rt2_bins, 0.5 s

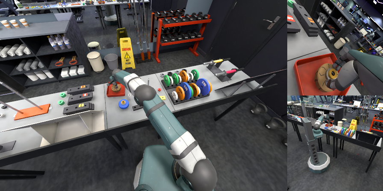R 597 565 846, 0 0 -100, 70 71 0, 41, tips 15 19 124, 21 75 125, 4 75 125. Base. Head 11 53. Camera 13 187 1543, 60 12 -79, 19 -98 0

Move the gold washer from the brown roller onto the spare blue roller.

0 128 128 128 128 128 128 184 128 130 128 128 124 128 128 124 128 128 128 128 128 128
